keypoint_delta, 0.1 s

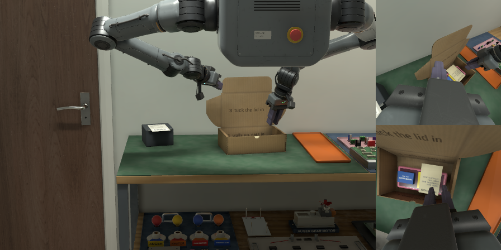R 348 491 2152, -21 93 31, 87 4 49, 19. L 127 344 2159, 54 43 72, 80 3 -61, 0. Base. Camera 610, 0 23 97, 100 0 0

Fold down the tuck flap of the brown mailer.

R522503488498488524462486509 L520497504508464512500464517 B500500500
